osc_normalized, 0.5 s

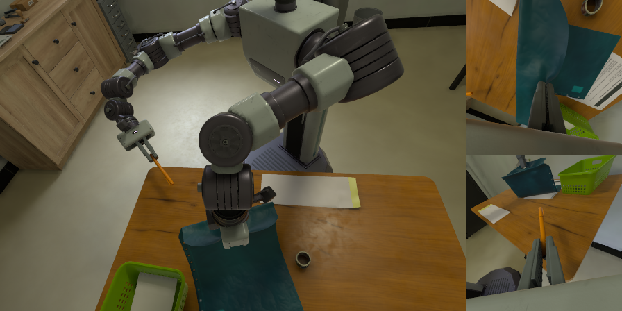R 608 -18 823, 0 93 -36, 100 0 0, 9. L 570 362 895, 5 -9 -100, 45 89 -5, 1. Camera 640 561 1450, -30 -53 -79, -78 61 -12

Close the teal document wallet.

[0.000, 0.000, 0.000, 0.000, 0.000, 0.000, 0.99, 0.157, 0.327, 0.001, 0.259, -0.093, -0.019, 0.99]
